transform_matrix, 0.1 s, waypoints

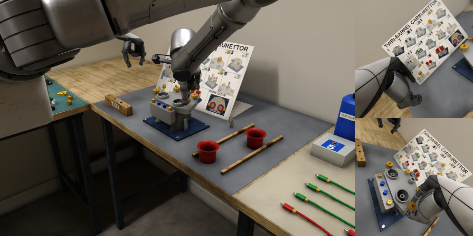R 584 -28 140, 0 0 -100, 81 59 0, 10, tips 15 31 134, 17 66 135, 7 48 68, -11 47 60. L 616 327 183, 0 0 -100, -99 11 0, 22, tips 14 -24 134, 17 -77 135, 7 -46 80, -11 -43 71. Base. Camera -51 -726 537, 58 68 -45, 76 -65 -2
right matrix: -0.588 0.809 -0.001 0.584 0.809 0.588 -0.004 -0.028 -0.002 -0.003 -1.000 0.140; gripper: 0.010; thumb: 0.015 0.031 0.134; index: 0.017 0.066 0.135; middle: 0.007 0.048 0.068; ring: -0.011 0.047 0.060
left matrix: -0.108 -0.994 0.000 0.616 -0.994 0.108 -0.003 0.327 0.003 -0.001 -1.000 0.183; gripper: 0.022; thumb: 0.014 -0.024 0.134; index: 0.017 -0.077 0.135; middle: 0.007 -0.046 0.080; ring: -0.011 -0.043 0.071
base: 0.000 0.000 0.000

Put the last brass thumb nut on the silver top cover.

right matrix: -0.587 0.810 0.000 0.584 0.810 0.587 0.000 -0.028 0.000 0.000 -1.000 0.137; gripper: 0.000; thumb: 0.017 0.049 0.129; index: 0.019 0.052 0.130; ring: -0.011 0.046 0.060
left matrix: -0.120 -0.993 -0.001 0.616 -0.993 0.120 0.000 0.326 0.000 0.001 -1.000 0.183; thumb: 0.014 -0.023 0.134; index: 0.016 -0.077 0.135; middle: 0.007 -0.047 0.080
